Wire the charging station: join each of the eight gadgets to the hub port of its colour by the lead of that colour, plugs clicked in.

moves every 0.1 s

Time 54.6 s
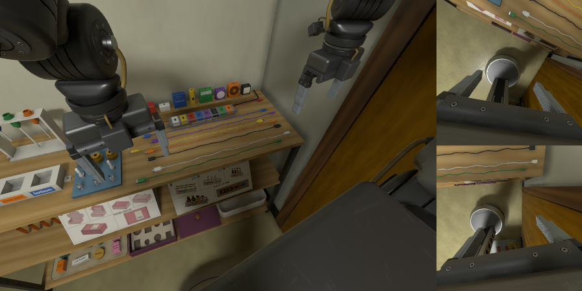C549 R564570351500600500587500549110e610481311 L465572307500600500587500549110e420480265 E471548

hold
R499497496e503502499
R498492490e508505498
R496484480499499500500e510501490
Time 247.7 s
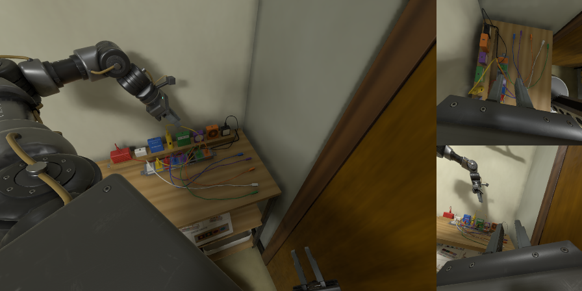C547 R558635290471462588587452508025e581637167 L467615395549587511523500403025e390550344 E540546

hold
hold
hold
hold
hold
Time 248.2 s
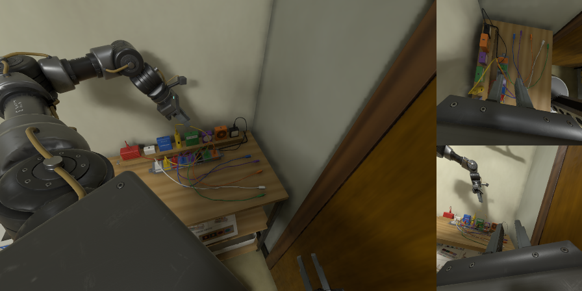C546 R561635287476462590588452503025e577637163 L476616397549587509518500402025e396550350 E543546

L503501500503505500500
L507502499506510500500
L513505498512519501500
L518507498517527501500
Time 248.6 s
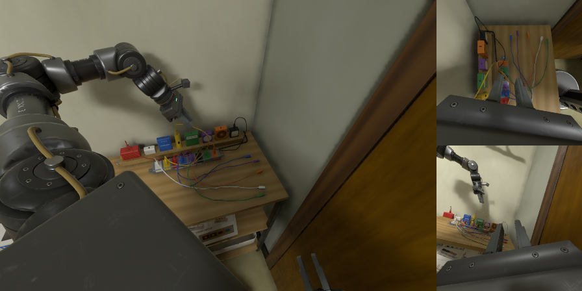C546 R561635287476462590588452503025e577637163 L479617396550586509499511401025e397550350 E543546

L522508497521534501500
L525509497524538501500
L526509497526540502500
L527509496527540502500
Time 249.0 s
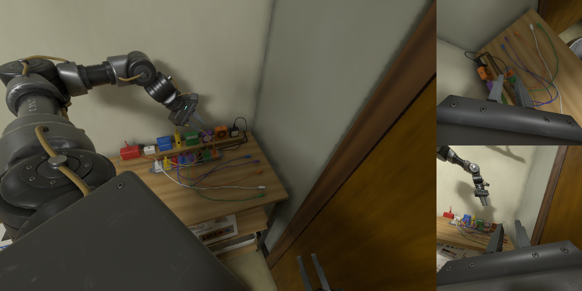C546 R561635287476462590588452503025e577637163 L489621395554584510451541423025e401553354 E543546

L526509496527539502500
R500500500 L526509497528539502500
L526509497528539502500e513503510
L527509497529539502500e514505509
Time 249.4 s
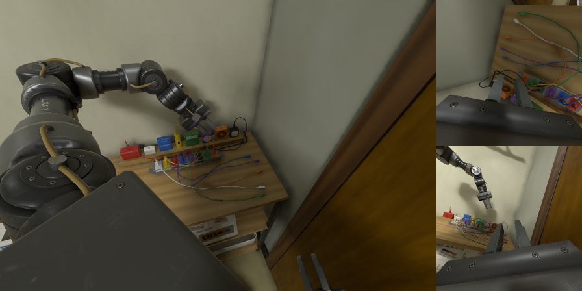C546 R561635287476462590588452503025e577637163 L500624394557581512422558479025e406555357 E543546

L527508497529539503500e514505509
L526510496529538503500
L527509497530538503500
L526509497530537503500
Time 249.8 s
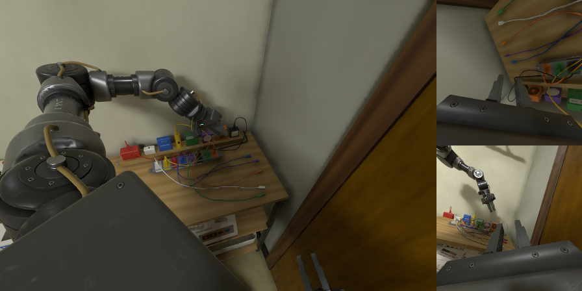C546 R561635287476462590588452503025e577637163 L511628393561578513426550544025e412558361 E543546

L526508497530536503500
L524508497529534503500
L522507497527531503500
L520506498524527503500
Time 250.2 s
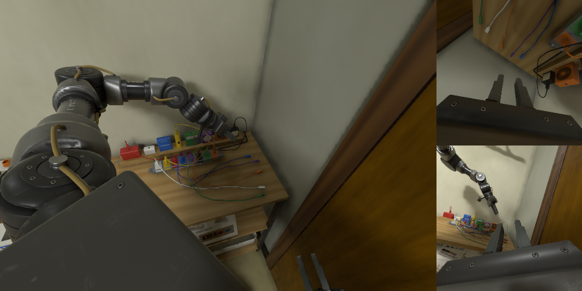C546 R561635287476462590588452503025e577637163 L520631392564576515455521586025e418561364 E543546

L516505499520521503500
L513504498516517502500
L509502499511512501500
L506502499507508501500
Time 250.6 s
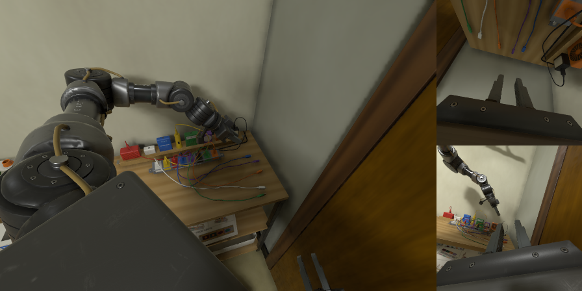C546 R561635287476462590588452503025e577637163 L525632391565574516474502597025e421563365 E543546

hold
L501500500501501500500
hold
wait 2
Le500494501
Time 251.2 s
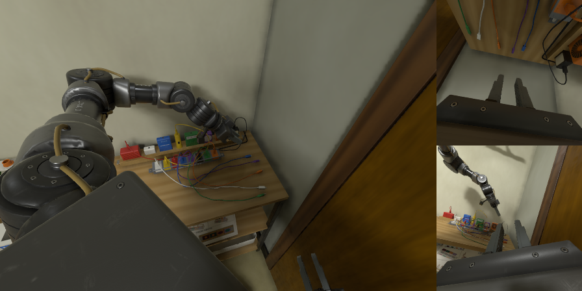C546 R561635287476462590588452503025e577637163 L525633391565574516476500597025e422563365 E543546

Le503488503
Le502485503
L500500499e503486503
Le504486503
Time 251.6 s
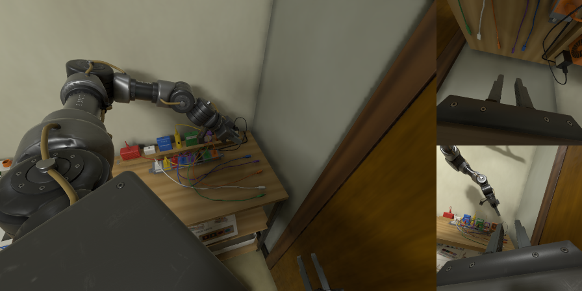C546 R561635287476462590588452503025e577637163 L525633391565574516476500597025e423558367 E543546

Le506483504
Le507483504
Le508484504
Le507484504
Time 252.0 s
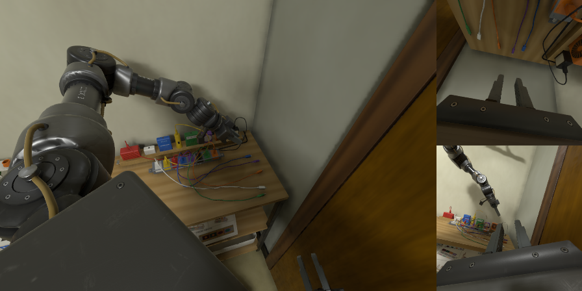C546 R561635287476462590588452503025e577637163 L525633391565574516476500597025e426552368 E543546

Re500500500 Le509483503
Le509486503
hold
hold
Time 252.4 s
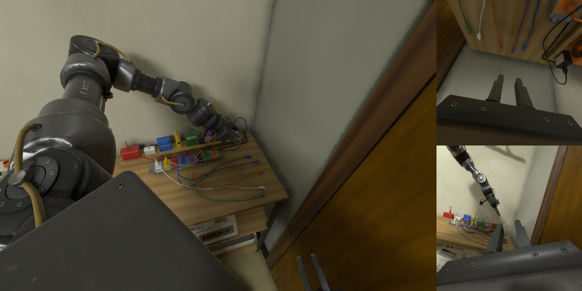C546 R561636287476462590588452503025e577637163 L525633391565574516476500597025e428547369 E543546

hold
hold
L499505503500500499496
L499512508501500498500e498514500
Re501504499 L500523515502500494500e497527498
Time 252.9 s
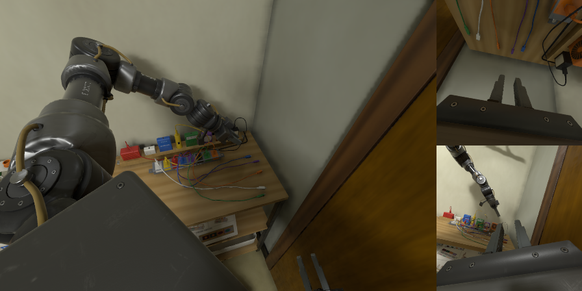C546 R561635288476462589588452503025e577637163 L525635392566573516476500597021e428549369 E543546

L501532521503499490500e499536498
L502541524503499485500e507540499
L505546522504498483500
L508545517504499485500
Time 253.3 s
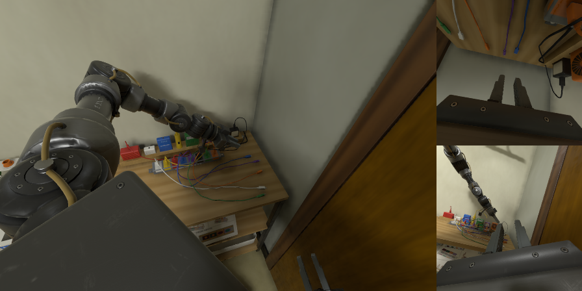C546 R561635287476462590588452503025e577637163 L527650401577560520475501597021e431564369 E543546

L510539511504499488500
L510532506503499492500
L508526503
L506518501
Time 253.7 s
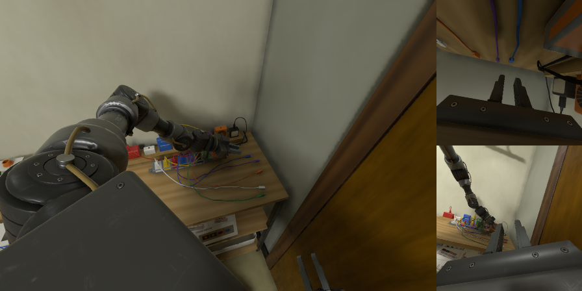C546 R561635287476462590588452503025e577637163 L530664404584550522474500597021e439579367 E543546

L504511501
L503505501
L501502500
hold
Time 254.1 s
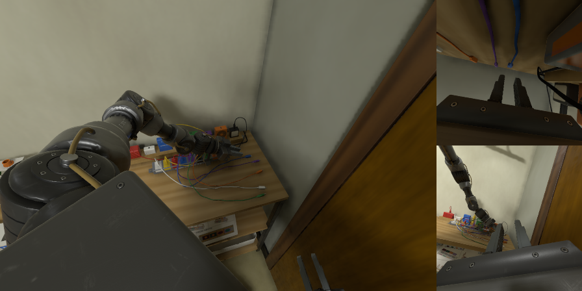C546 R561635287476462590588452503025e577637163 L531667404584550523474500597021e441582367 E543546

hold
hold
L506503501
L512507503500501500500
L518513504
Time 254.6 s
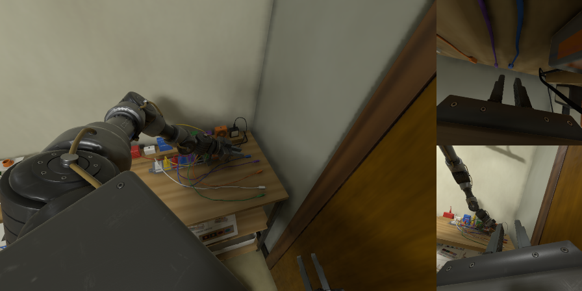C546 R561635287476462590588452503025e577637163 L533668405584550522474500597021e444583367 E543546

L520516505500501500500
L518516504
L514514503
L509510503
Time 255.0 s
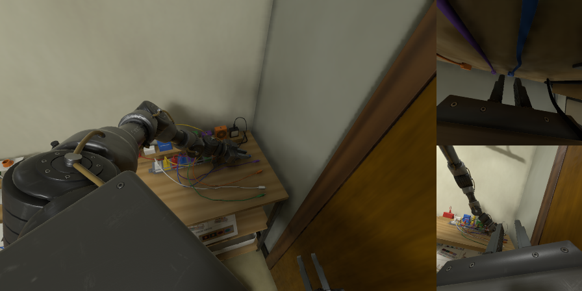C546 R561635287476462590588452503025e577637163 L540674407584550521475500597021e452590365 E543546

L505506501
L502502501
L501501500
hold
